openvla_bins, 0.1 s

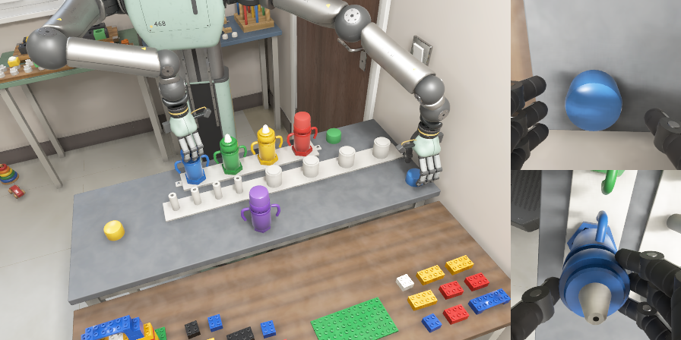R -213 -61 1270, 10 75 66, 52 53 -67, 52, tips 0 -36 145, 23 25 146, 0 33 147, -23 24 146. L 511 -2 1245, 7 72 69, -26 -65 71, 83, tips 0 52 145, 23 -50 147, 0 -49 146, -23 -49 146. Base. Camera 933, -7 -73 -68

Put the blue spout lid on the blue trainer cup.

128 128 128 128 128 128 106 128 128 128 128 128 128 128 128 128 128 128 128 128 132 132 128 128 128 129 128 127 128 128 131 128 128 130 128 128 130 128 128 128 128
